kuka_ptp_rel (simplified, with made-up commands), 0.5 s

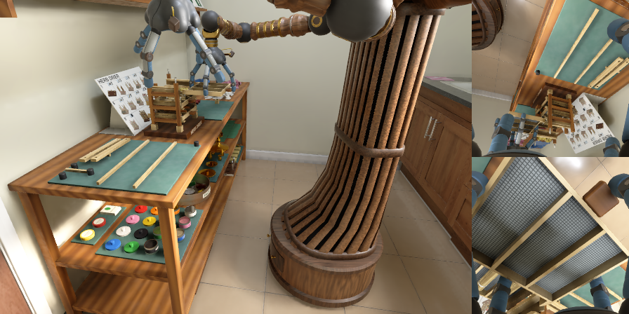R joints 43 82 -84 116 85 -98 -4, 605 -134 1024, 0 0 -100, 24 97 0, 191, tips 0 -105 179, 101 0 179, 0 105 180, -102 0 179. L joints 66 90 -71 96 103 -99 -91, 674 406 1187, 5 -25 -97, 56 81 -18, 180, tips 0 100 179, 146 0 157, 0 -99 179, -146 0 158. Torso joints 333. Base. Camera 536 1191 1302, -3 -90 -44, -100 3 0

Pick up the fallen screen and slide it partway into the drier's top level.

R: PTP_REL {A1 -1.24, A2 0.64, A3 -0.14, A4 -6.83, A5 -1.04, A6 1.02, A7 -5.54}
R: GRIP(175.4)
R: SET_index({index_x 0.0, index_y 1.0, index_z -1.0})
L: PTP_REL {A1 0.07, A2 -0.08, A3 -0.05, A4 0.11, A5 -0.07, A6 0.06, A7 0.00}
L: GRIP(179.8)
SET_torso({t1 1.2})
